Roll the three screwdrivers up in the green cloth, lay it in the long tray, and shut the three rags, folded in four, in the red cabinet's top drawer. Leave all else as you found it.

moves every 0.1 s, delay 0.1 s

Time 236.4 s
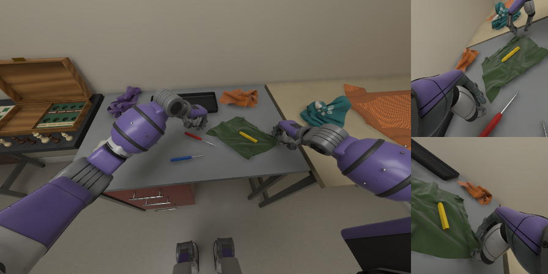C555 R578624335499599514492486599024t515527624i521566625m504566625r488567622e617562241 L493617346500600500429500430004t515463624i523444625m506444625r490460566e427581275 E495555

hold
R499492501499503500500
R498485502498506500500
R498481502497508500500
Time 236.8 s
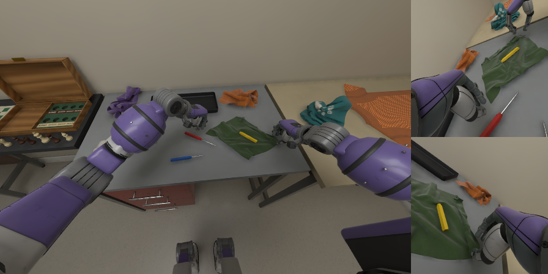C555 R578621335499599513495487599024t515527624i521566625m504566625r488567622e617561241 L493617346500600500429500430004t515463624i523444625m506444625r490460566e427581275 E495555

R498481502497508500500
R498481502497508500500
R498482503497507500500
R498489502498504499500
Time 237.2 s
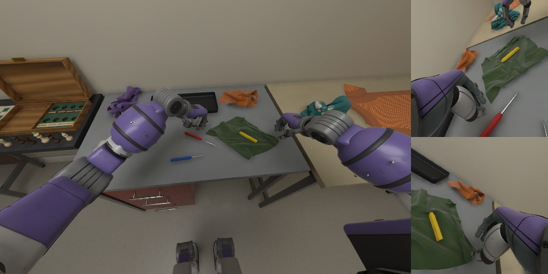C555 R577613336500600509507491599024t515527624i521566625m504566625r488567622e617562244 L493617346500600500429500430004t515463624i523444625m506444625r490460566e427581275 E495555

R499496500499502500500
hold
hold
Li500499500
Lt500506502i501492502m500502498
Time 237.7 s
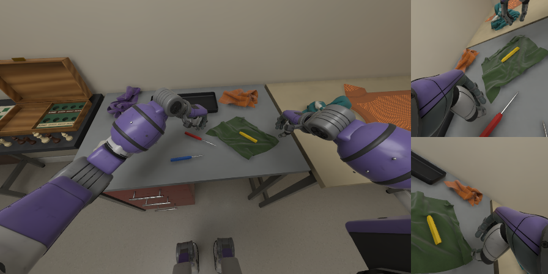C555 R577611336500600507509493599024t515527624i521566625m504566625r488567622e616562245 L493617346500600500429500430004t515463624i523444625m506444625r490460566e427581275 E495555

Lt500520503i500476503m499512485
Lt500534502i496465501m499516466
Lt501537498i493464497m498509459
Lt501527497i494476496m501499469
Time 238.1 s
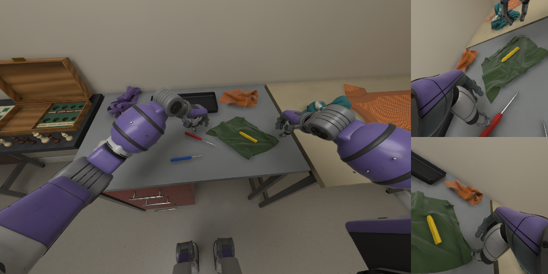C555 R577612336500600507509493599024t515527624i521566625m504566625r488567622e616562245 L493617346500600500429500430037t515489627i522413628m504459598r490460566e427581275 E495555

Lt500517496i495487496m501497485
Lm501499494
Lm501500498
hold
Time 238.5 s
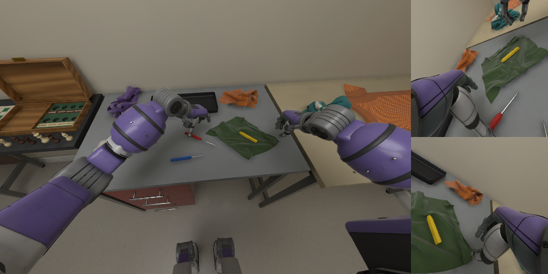C555 R577612336500600507509493599024t515527624i521566625m504566625r488567622e616562245 L493617346500600500429500430070t515511623i516395624m506457575r490460566e427581275 E495555

hold
Rt500498501i500504501m500498499
Rt499487503i498516503m500487489r500493497
Rt500474502i496529501m501479472r501477479
Rt501469499i495530498m502482460r502473458
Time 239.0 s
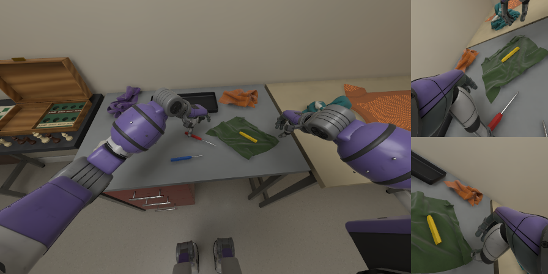C555 R577612336500600507509493599030t515523625i521573627m504561621r488565621e616562245 L493617346500600500429500430071t515512623i515394623m506457574r490460566e427581275 E495555

Rt501474497i496522496m501492468r504485457
Rm501499480r501497469
Rr500500488
Rm500500496r500500494
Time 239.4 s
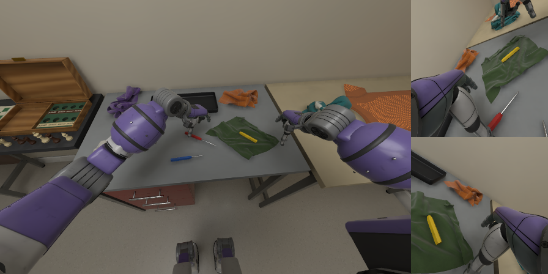C555 R577612336500600507509493599069t515490624i516604624m506544579r490540572e616562245 L493617346500600500429500430071t515512623i515394623m506457574r490460566e427581275 E495555

Rm500500498
hold
hold
R498500501499501500500t500510501i500495501 L502500501500502500500t500490502i500512502
R495500501499503500500t500515501i500490501 L503500501500504500500t500484502i500517502
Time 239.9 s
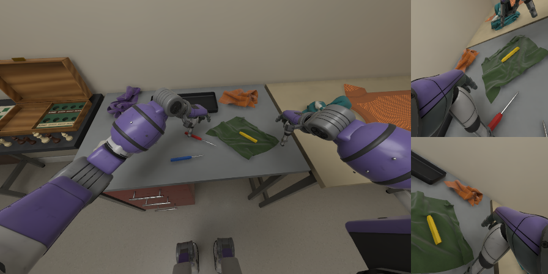C555 R577612336500600507509493599071t515488623i515604624m506544574r490540566e616562245 L493617346500600500429500430070t515512623i515395624m506457574r490460566e427581275 E495555

R493501501499505500500t500514499i500488501 L505500502500505500500t500484501i500516501
R492501501499505500500t500512493i500492499 L505501502500506500500t500489500i500512500
R491501501499506500500t500513485i499491490 L506501503500507500500t500490500i500512500
R490500501499506500500t501510485i500490484 L506500502500508500500t500488500i500512500
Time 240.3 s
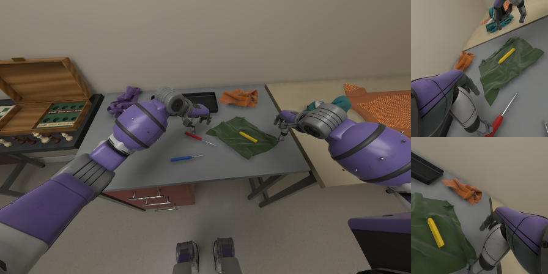C555 R574612337501600505516495599044t516508620i515589625m506544574r490540566e614566247 L495617346500600500423500436042t515493625i515416625m506457574r490460566e428580276 E495555

R490501501499506500500t501509490i501490484 L506501502500508500500t500488500i500512500
R491501502499506500500t501510495i502490491 L505502502500507500500t500490500i500505500
R491502502499506500500t500507498i501489497 L505502502500507499500t500491500i500505500
R492501502499505500500i500495499 L505501502500507499500t500500499i500504499
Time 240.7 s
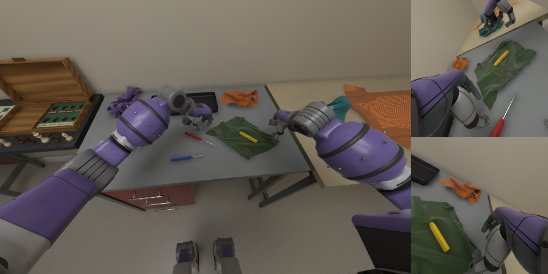C555 R570612337501600504525496597023t517521607i517574608m506544574r490540566e609571250 L498617347500600500417500445022t515480625i515428625m506457574r490460566e430578279 E495555

R491502502499506500500i500496500 L505501502500507500500t501495498i501511498m500500498r500500498
R491502501499506500500i500498500 L505502502500508500500t500499500i499500500m499500500r500500501
R491502502499506501500 L504502502500508500500t500494500i500502500m500500499r500499500
R491502502499506501500 L504502502500507500500t500501501i499496501m500500501r500500501
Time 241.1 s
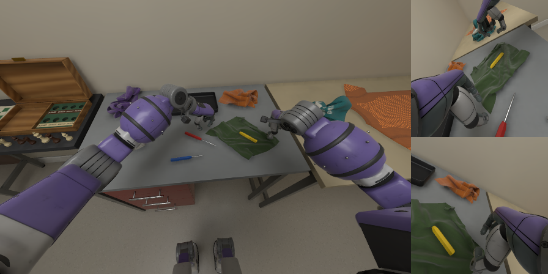C555 R566613338501600502533498594018t516524606i517569608m506544574r490540566e605576254 L500618348500600500411500455015t515476624i516433625m506457573r490460565e432577281 E495555

R491503502498506500500t501504499i501495498m500500498r500501498e490506510 L504502501500507500500t500499500i500501500
R491502502499505500500t501500500i500499500m500499500r500501500 L504502501500507500500t500501500i500498500
R492502502499505500500t500503499i500497499m500500499r500500499 L504502501500506500500
R491502502499505500500t500500501i500502501m500500501r500500501 L504502501500506500500
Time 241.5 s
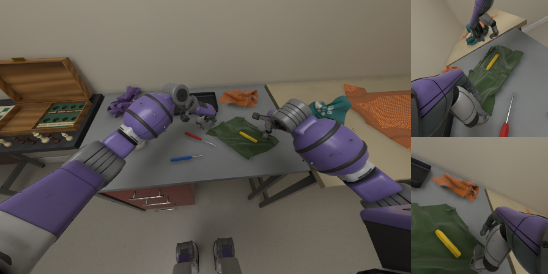C555 R562614339500600501541499591015t517525606i517566607m506543573r490541565e600579257 L501619349500600500407500464015t515475624i516432625m506457574r490460566e435575283 E495555

R491503503500505500500 L504503501500505500500
R491504503500505500500 L503503502500505500500
R492505502500505500500 L504504501500504500500
R491505503500504500500 L504504501500504500500
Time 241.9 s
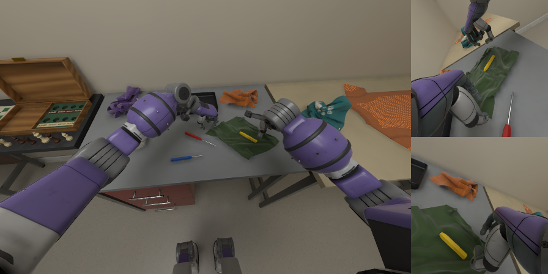C555 R559615340500600500548500588015t517526606i518568608m506543574r490540566e595582260 L503620349500600500404500471016t515475624i516431625m506457574r490460566e438574284 E495555

R491506503500504500500 L503505501500504500500
R491507503500505500500 L503505501500505500500
R491507503500505500500 L503505501500505500500
R491507503500505500500 L503505501500504500500
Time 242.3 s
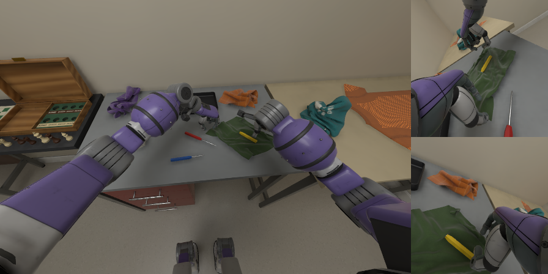C555 R555618341500600500554500584015t517526607i518568608m506543574r490540566e590584263 L505622350500600500403500478016t515475624i516431625m506457574r490460566e440574285 E495555

R491508504500504500500 L503506501500504500500
R491508504500504500500 L503506501500504500500
R492508504500505500500 L503506501500504500500
R492509503500505500500 L502506500500504500500
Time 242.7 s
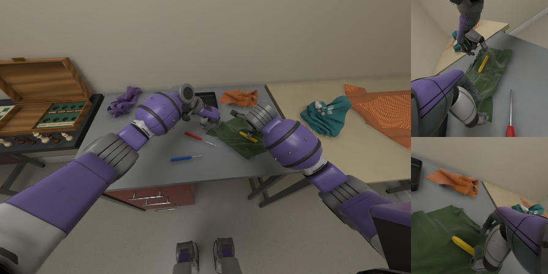C555 R551621343500600500559500581015t517526607i518568608m506543574r490540566e585587265 L506625350500600500401500484016t515475624i516431625m506457574r490460566e443573286 E495555

R494507503 L502505500500504500500
R495505502500502500500 L502504500
hold
R499501500
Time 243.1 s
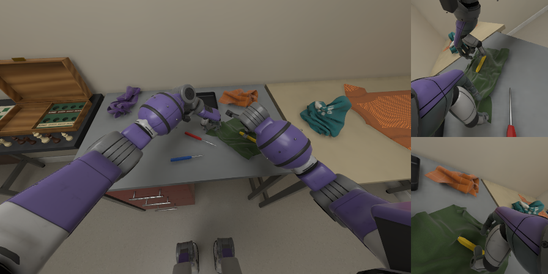C555 R549624344500600500563501578015t517526607i518568608m506543574r490540566e581589266 L507627350501600500401500488016t515475624i516431625m506457574r490460566e446572287 E495555

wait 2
R500503500 L500501501
R500505500 L500502501500501500500
R500507500 L500503500
R500508500 L500503500
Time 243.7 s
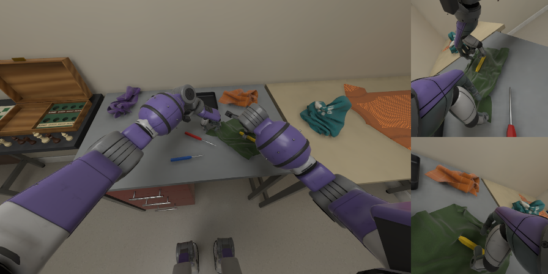C555 R549625344500600500563501578015t517526607i518568608m506543574r490540566e581589266 L507627350500600500401500488016t515475624i516431625m506457574r490460566e447572287 E495555

R500509500 L500504500
R500508500 L500504500
R500509500 L500504500
R500509500 L500504500
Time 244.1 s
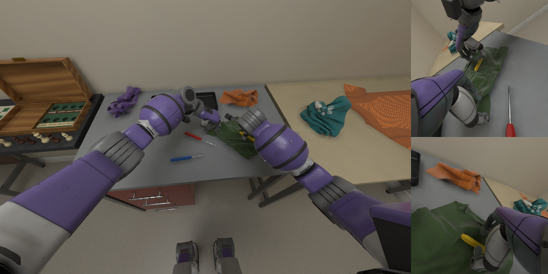C555 R549629344500600500563501578015t517526607i518568608m506543574r490540566e580590265 L506629350500600500401500489016t515475624i516431625m506457574r490460566e447572287 E495555

R500508500 L500504500
R500508500 L500504500
R500508500 L500504500t500497500i500501500
R500509500 L500504500t500492499i500506499m500500497r500500498
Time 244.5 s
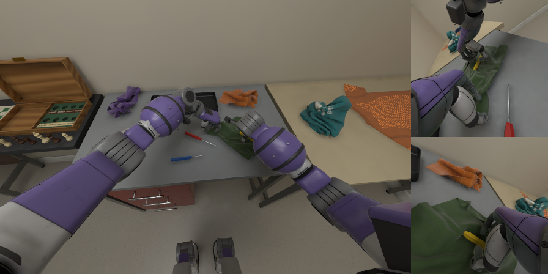C555 R549632344500600500563501578015t517526607i518568608m506543574r490540566e579590264 L506630350501600500401500489016t515475624i516431625m506457574r490460566e448572287 E495555

R500507500 L500503500r500500497
R500505500 L500503500m500500497r500500497
Lt500498500i500501500m500500497r500500497
Lt500500501i500499500m500500497
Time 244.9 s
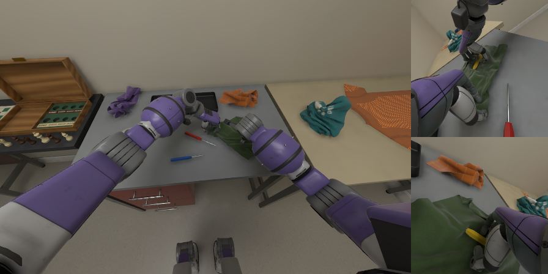C555 R549635344500600500563501578015t517526607i518568608m506543574r490540566e579591264 L507631351500600500401500489007t515469623i516437624m506457571r490460563e448573287 E495555

Lt500501500i500498501r500499498
Lt500501500m500500501r500499500
Lr500500501
Lm500500502r500500502
Lt500501500m500500502r500500502
